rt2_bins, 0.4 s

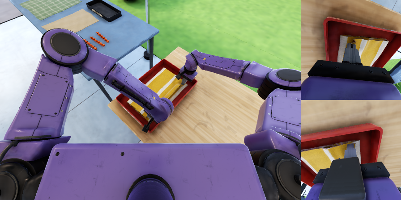R 552 -227 26, 0 0 -100, -67 -74 1, 0. L 308 2 56, 19 22 -96, 65 71 29, 3. Base. Head 0 64. Camera 111 0 663, 44 0 -90, 0 -100 0

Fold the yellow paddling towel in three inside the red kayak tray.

0 128 128 128 128 128 128 254 123 125 131 122 134 127 255 128 128 128 128 128
